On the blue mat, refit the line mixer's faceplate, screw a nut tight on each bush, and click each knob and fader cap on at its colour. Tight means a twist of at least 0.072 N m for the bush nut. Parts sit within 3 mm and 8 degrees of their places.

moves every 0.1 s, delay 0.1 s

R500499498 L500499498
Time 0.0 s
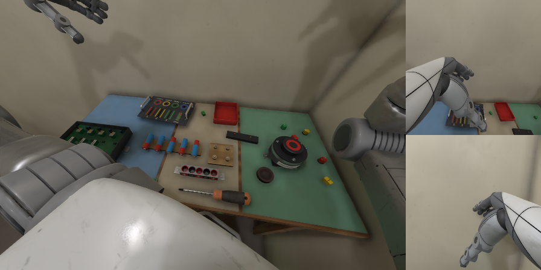C551 R570494347449566555534457583104t509490633i525612635m507613635r489613631e592560295 L443514336573567512507511401104t509510633i525388635m506387635r489387631e364558305 E533551

R500498498 L500498498
R500496498e500497500 L500496499e500497500
R500493498e500494500 L501492499e500494500
R501489498e499491500 L501489498e500491500
R501486498e499488500 L500486498e500488499
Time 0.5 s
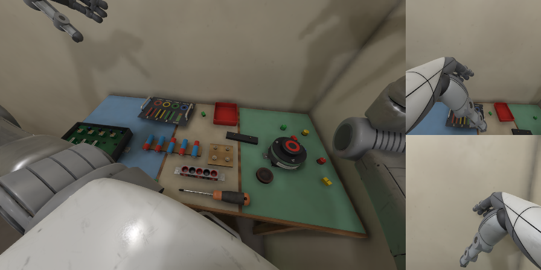C551 R570494347449566555534457583104t509490633i525612635m507613635r489613631e592560295 L443514336573567512507511401104t509510633i525388635m507387635r489387631e364558305 E533551

R500483498e500485500 L500483498e500485499
R500480499e500482500 L500480498e500482500
R500478499e500479500 L501478498e500479501
R500475498e500476501 L501474499e500476501
R500476498e500478501 L500476499e500478501
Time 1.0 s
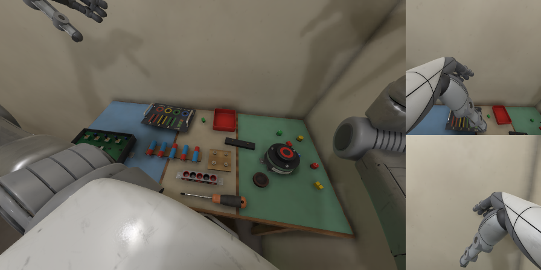C551 R570493347449566555534457584104t509490633i525612635m507613635r489613631e592560295 L443513336573567512507511401104t509510633i525388635m506387635r489387631e364558305 E533551

R501482498e500483500 L500482498e500484500
R501484498e499486500 L500484498e500486500
R500483498e499485500 L501483498e500485500
R500481498e500483500 L501481498e500483500
R501481498e500483500 L500481498e500483500
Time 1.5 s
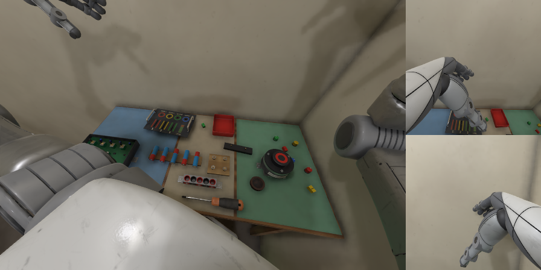C551 R570492347449566555534457584104t509490633i525612635m507613635r489613631e592559295 L443512336573567512507511401104t509510633i525388635m507387635r489387631e364557305 E533551

R501482498e500483500 L500482498e500484500
R500482498e500483500 L501482499e500484500
R500481498e499483500 L501481499e500483500
R500479498e499481500 L500479498e500481499
R500478498e500479500 L500477498e500479499
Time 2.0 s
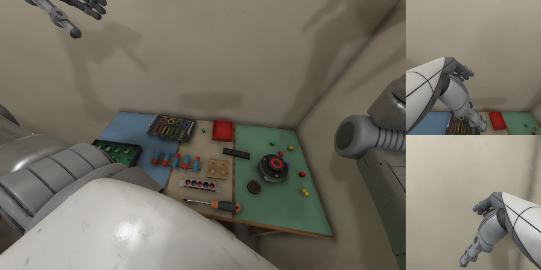C551 R570492347449566555534457583104t509490633i525612635m507613635r489613631e592559295 L443513336573567512507511401104t509510633i525388635m507387635r489387631e364557306 E533551

R500479498e500480500 L500478498e500480499
R501478498e500480500 L501478498e500480500
R501478498e499480500 L501479498e500480500
R500477498e499479500 L500478498e500480500
R500477498e500478500 L500476498e500479500
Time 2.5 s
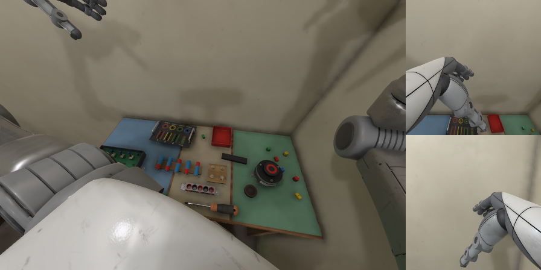C551 R570492347449566555534457584104t509490633i525612635m507613635r489613631e592559295 L443513336573567512507511401104t509510633i525388635m506387635r489387631e364557305 E533551

R500476498e500477500 L500475498e500477500
R501477498e499479500 L501477498e500479499
R501477498e499479500 L501478498e500480499
R500477498e500478500 L500477498e500479500
R500478498e500480500 L500478498e500480500
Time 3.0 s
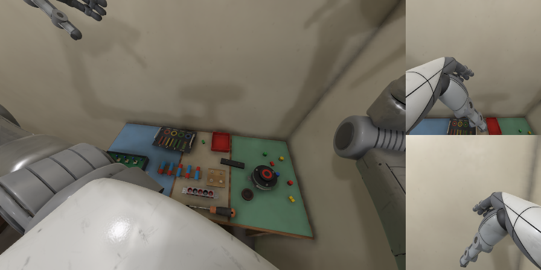C551 R570492347449566555534457584104t509490633i525612635m507613635r489613631e592559295 L443513336573567512507511401104t509510633i525388635m507387635r489387631e364557305 E533551

R500479498e500481500 L500479498e500481500
R501480498e499482500 L501480498e500482499
R501479498e499481500 L501479498e500481499
R500476498e500478500 L500476498e500478500
R500476498e500478500 L500476498e500478500
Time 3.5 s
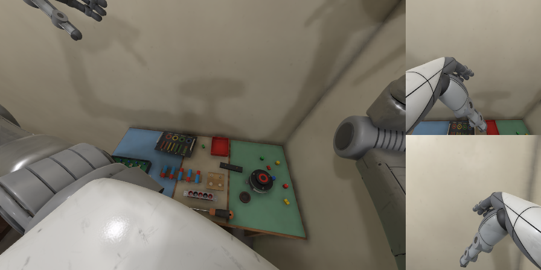C551 R570493347449566555534457583104t509490633i525612635m507613635r489613631e592560295 L443513336573567512507511401104t509510633i525388635m506387635r489387631e364558305 E533551

R500478497e499480500 L500478498e500479500
R500479498e499481500 L501479498e500481500
R501478498e500480500 L501478498e500480500
R501478498e500479500 L500477498e500479500
R500478497e500480500 L500477498e500479500
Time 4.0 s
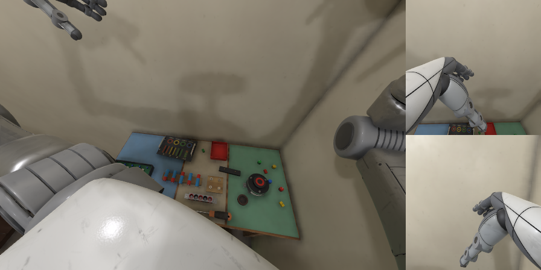C551 R570492347449566555534457584104t509490633i525612635m507613635r489613631e592559295 L443513336573567512507511401104t509510633i525388635m506387635r489387631e364557305 E533551

R500479497e499481500 L501479497e500481499
R501478498e499480500 L501478497e500480499
R501477498e500478500 L500477498e500479500
R500477498e500479500 L500478498e500480500
R500480498e499482500 L501480498e500482499
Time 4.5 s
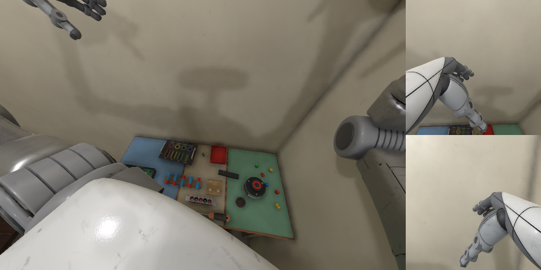C551 R570492347449566555534457584104t509490633i525612635m507613635r489613631e592559295 L443513335573567512507511401104t509510633i525388635m507387635r489387631e364557305 E533551

R500483498e499485500 L501483498e500484498
R500486498e499488499 L500486498e500488498
R501490498 L500489498e500491499
R501493497 L500492498
hold
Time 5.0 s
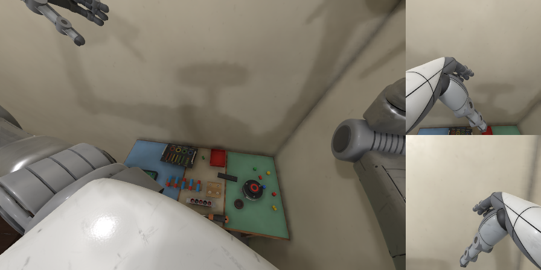C551 R570494347449566555534457583104t509490633i525612635m507613635r489613631e592560295 L443515336573567512507511401104t509510633i525388635m506387635r489387631e364558305 E533551

hold
hold
hold
hold
B493497500
B480491500
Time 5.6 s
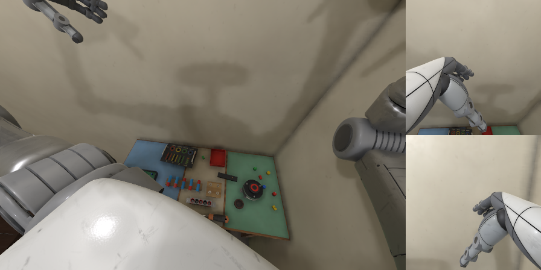C551 R570494347449566555534457584104t509490633i525612635m507613635r489613631e592559295 L443514335573567512507511401104t509510633i525388635m507387635r489387631e364557305 E533551

B467485500
B462482500
B465484500
B477489500
R502503510 B492497501
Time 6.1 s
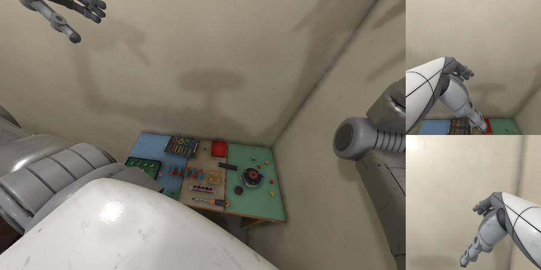C551 R570492346449565556534456583104t509490633i525612635m507613635r489613631e593559299 L443513335573567513507512401104t509510633i525388635m507387635r489387631e365557309 E533551

B500504507
B500510516
B499515526
B497520534
B495524543
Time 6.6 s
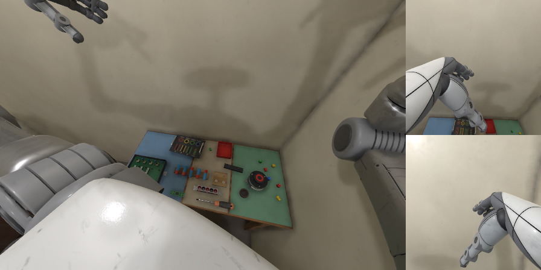C551 R570494347448566555534458584104t509490633i525612635m507613635r489613631e592559291 L443514336573567512507510401104t509510633i525388635m507387635r489387631e364557304 E533551

B493528551
B493532558
B493536564
B493539570
B492541575
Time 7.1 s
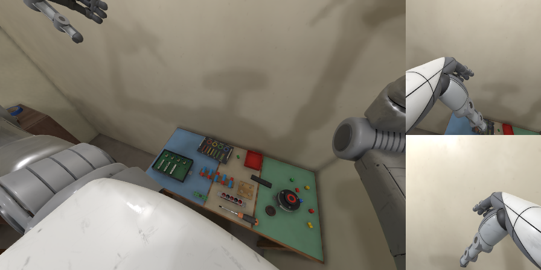C551 R570494347449566555534457584104t509490633i525612635m507613635r489613631e595559291 L443514336573567512507511401104t509510633i525388635m507387635r489387631e368558307 E533551

B491543577
B490544580
B490544580
B490544580
B490544579
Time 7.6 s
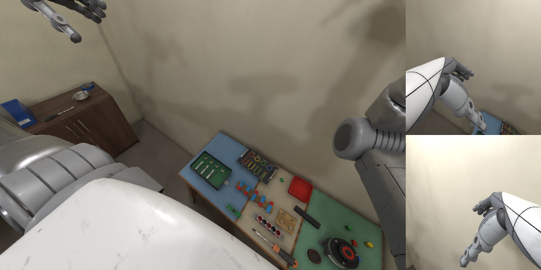C551 R570493346449566555534457584104t509490633i525612635m507613635r489613631e597559290 L443514335573567512507511401104t509510633i525388635m507387635r489387631e369558307 E533551

B491543577
B492541573
B492538569
B492535563
B494532557
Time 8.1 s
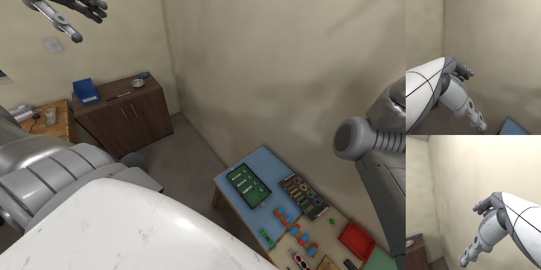C551 R570494347449566555534457584104t509490633i525612635m507613635r489613631e596559291 L443514335573567512507511401104t509510633i525388635m506387635r489387631e368557306 E533551

B495527549
B496522541
B497518533
B498514524
B498508515
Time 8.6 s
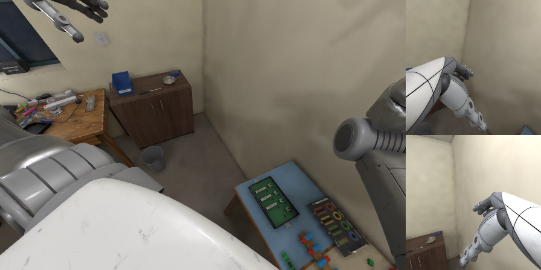C551 R571493347449566555534457584104t509490633i525612635m507613635r489613631e595559293 L444514335573567512507511401104t509510633i525388635m506387635r489387631e366557306 E533551

hold
hold
hold
hold
hold
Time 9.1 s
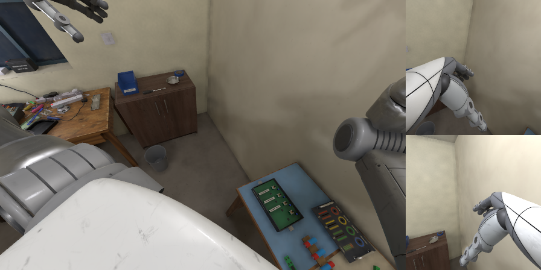C551 R571494347449566555534457583104t509490633i525612635m507613635r489613631e592559295 L444514335573567512507511401104t509510633i525388635m507387635r489387631e364557305 E533551

hold
R498499498
hold
hold
hold
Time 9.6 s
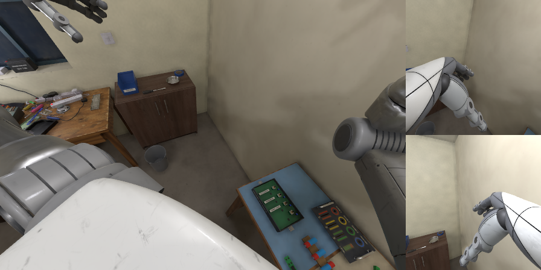C551 R570493347449566555534457583104t509490633i525612635m507613635r489613631e593559295 L443514335573567512507511401104t509510633i525388635m507387635r489387631e364557305 E533551

E498500
E485499
E461498
E430497
E400496
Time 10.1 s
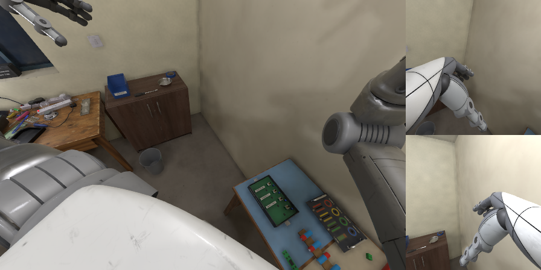C551 R559494353444566550526457586104t509490633i525612635m507613635r489613631e586559303 L434514330572567519516511402104t509510633i525388635m507387635r489387631e358557292 E528551

E374495
E355494
E343494
R501499498 E339494
E344494
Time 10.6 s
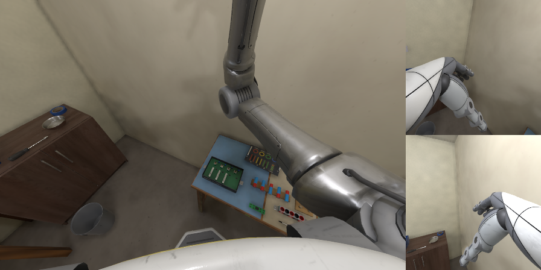C549 R464494362425566500462457582104t509490633i525612635m507613635r489613631e517560342 L385515261541567562577511437104t509510633i525388635m506387635r489387631e354558182 E487549

E358494
E379495
E406496
E438498
hold
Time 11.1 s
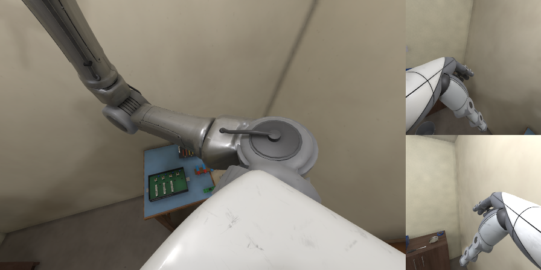C547 R389495309442566452419457539104t509490633i525612635m507613635r489613631e442561327 L393515181492567574599511501104t509510633i525388635m507387635r489387631e418559100 E447548

hold
hold
hold
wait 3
R502500501
R501504505501500500500
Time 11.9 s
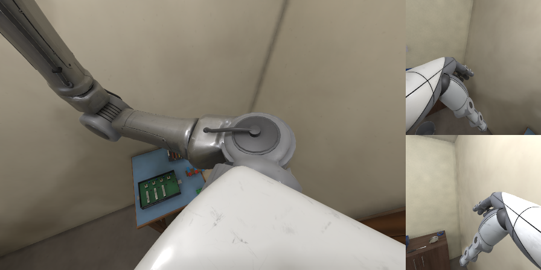C547 R384495300446566448416457533104t509490633i525612635m507613635r489613631e435561323 L397515173487567573599511508104t509510633i525388635m507387635r489387631e429559094 E442547

R499512511503499499500
R496521519504498498500
R494531528506497497500
R494541535507496496500e518529521
R496550541508495496500e524533525
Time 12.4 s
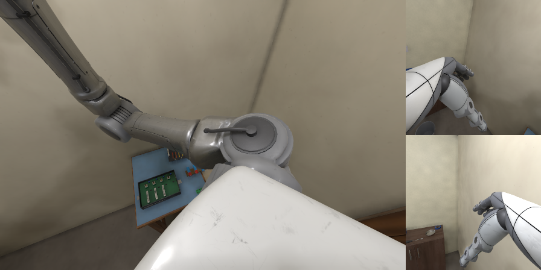C547 R381507310450572452413458526104t509490633i525612635m507613635r489613631e439567327 L397515173487567573599511508104t509510633i525388635m507387635r489387631e429559094 E442547

R499560546509494496500e530538527
R503569550510493495500e536542527
R508577552510492495500e543544527
R514585554509491495500e551545526
R523590554509490496500e559545524
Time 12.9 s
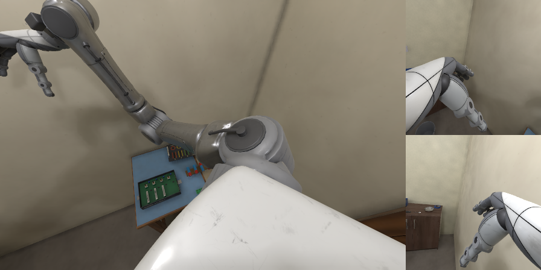C547 R381545336463584460408462507104t509490633i525612635m507613635r489613631e457588342 L397515173487567573599511508104t509510633i525388635m507387635r489387631e429559094 E442547

R532594553508489497500e565543521
R541595550508489497500e570539517
R550596546507490498500e575534513
R558594542506491499500e579528509
R565588537506491499500e580521505
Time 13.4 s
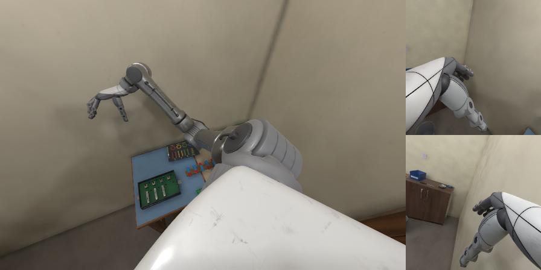C547 R402597363475591466407468483104t509490633i525612635m507613635r489613631e494611352 L397515173487567573599511508104t509510633i525388635m506387635r489387631e429559094 E442547

R571583532506492500500e580513501
R574576527505493500500e578506498
R575568522505494500500e573499496
R575560518505495501500e569494494
R572550514505496501500e562489493
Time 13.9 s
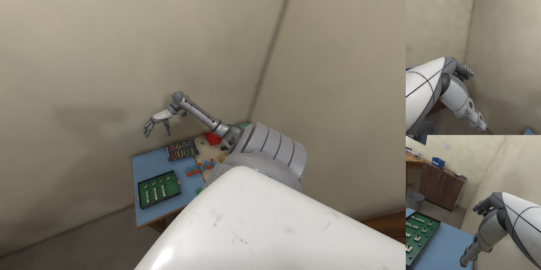C547 R440640379478593472411469468104t509490633i525612635m507613635r489613631e537618352 L396515173487567573599511508104t509510633i525388635m507387635r489387631e428559094 E442547

R569542510505497500500e556486493
R563535508505498500500e549483494
R556528506505498500500e541483494
R548521504505498499500e533484495
R539516503504499499500e526485496
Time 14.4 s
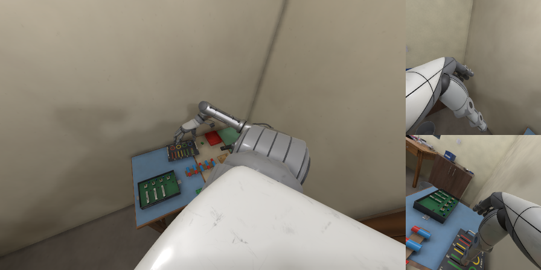C547 R474660385477595480413471461104t509490633i525612635m507613635r489613631e566611348 L396515173487567573599511508104t509510633i525388635m507387635r489387631e428559094 E442547

R530511502e519488497
R521507501502499500500e513491498
R512503500
R505501500
hold
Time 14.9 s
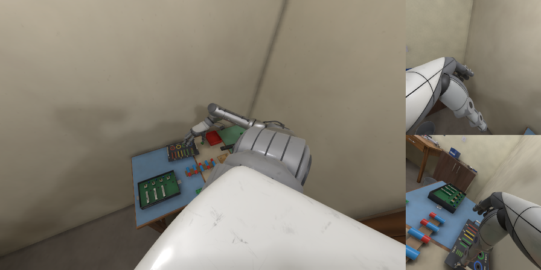C547 R487665386477596484413473459104t509490633i525612635m507613635r489613631e576605347 L396515173487567573599511508104t509510633i525388635m507387635r489387631e428559094 E442547

hold
hold
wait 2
R501498499
hold
R501499499
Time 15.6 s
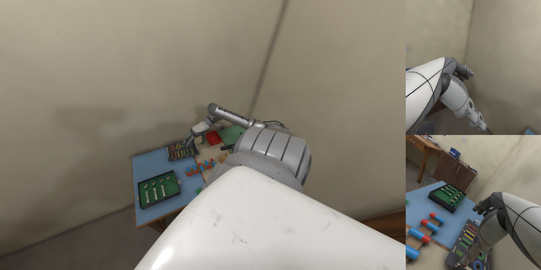C547 R487665386478596484413473459104t509490633i525612635m507613635r489613631e576605347 L396515173487567573599511508104t509510633i525388635m507387635r489387631e428559094 E442547

hold
R501499499
Rt500501500i500499500m500499500r500499500
Rt501506501i501502499m500487501r500490502
Rt503517503i502487503m501487501r500487502
Rt503521502m501487500r500487502
Rt503520501i501486503m500487500r500487501
Rt503515499i500489501m499488499r500487500
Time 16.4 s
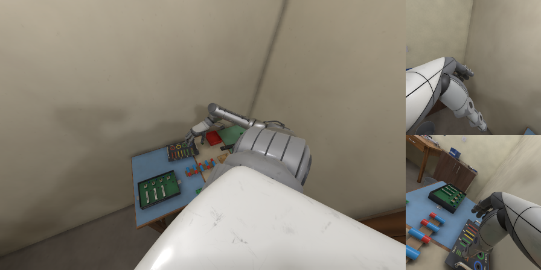C547 R487665386478596484413473459079t511505636i527602637m507599636r489600633e576605347 L396515173487567573599511508104t509510633i525388635m507387635r489387631e428559094 E442547

Rt502512499m499489500r500487500
Ri499494500m500490500r500489499
Rt501504499i499495500m500491500r500492498
Ri499495499m500493499r500495498
Ri500496500r500497499
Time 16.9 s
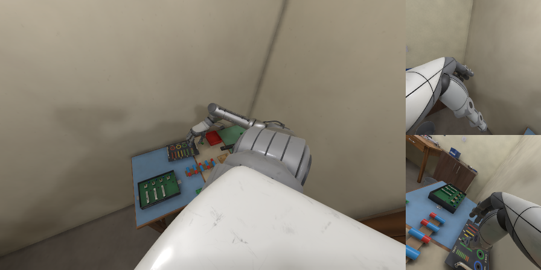C547 R487665386478596484413473459045t514524635i526589638m507581636r489581633e576605347 L396515173487567573599511508104t509510633i525388635m507387635r489387631e428559094 E442547

Ri500496499m500499500
Ri500496499
Rt500501500i499494498m500499500r500499500
R500508510i499494498
R498522526
R496529535
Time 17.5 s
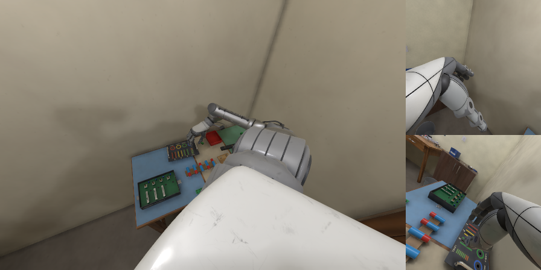C547 R486666388478596484413473459037t514525634i525579636m506577635r489578632e575606348 L396515173486567573599511508104t509510633i525388635m506387635r489387631e428559094 E442547

R495529535i500499500
R497522526
R499511514
R501503505
hold
